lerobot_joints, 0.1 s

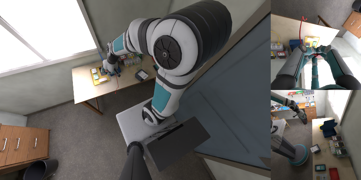R joints -11 0 130 25 34 -55, 497 146 1263, 27 29 -92, 62 67 40, 16, tips 0 -11 144, 11 -3 144, 14 11 146, -15 13 146, -10 -3 144. Torso joints 899. Base. Camera -1 159 1826, 42 -21 -89, -44 -90 0
{"j1.pos": -10.9, "j2.pos": -0.4, "j3.pos": 129.6, "j4.pos": 25.3, "j5.pos": 34.0, "j6.pos": -55.1, "grip.pos": 10, "thumb_x.pos": 0.0, "thumb_y.pos": -11.0, "thumb_z.pos": 144.3, "index_x.pos": 10.7, "index_y.pos": -3.1, "index_z.pos": 144.2, "middle_x.pos": 13.8, "middle_y.pos": 10.9, "middle_z.pos": 146.1, "ring_x.pos": -14.7, "ring_y.pos": 12.9, "ring_z.pos": 146.3, "little_x.pos": -10.2, "little_y.pos": -3.4, "little_z.pos": 144.0, "t1.pos": 898.9, "forward.pos": 0.0, "left.pos": 0.0, "turn_left.pos": 0.0}

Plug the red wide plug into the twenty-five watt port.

{"j1.pos": -9.2, "j2.pos": -2.9, "j3.pos": 132.7, "j4.pos": 22.7, "j5.pos": 30.6, "j6.pos": -46.5, "grip.pos": 1, "thumb_x.pos": 0.0, "thumb_y.pos": -8.7, "thumb_z.pos": 143.2, "index_x.pos": 6.0, "index_y.pos": -1.7, "index_z.pos": 141.7, "middle_x.pos": 4.6, "middle_y.pos": 5.8, "middle_z.pos": 141.2, "ring_x.pos": -5.1, "ring_y.pos": 7.4, "ring_z.pos": 141.5, "little_x.pos": -6.0, "little_y.pos": -2.2, "little_z.pos": 141.6, "t1.pos": 898.9, "forward.pos": 0.1, "left.pos": 0.2, "turn_left.pos": 0.0}
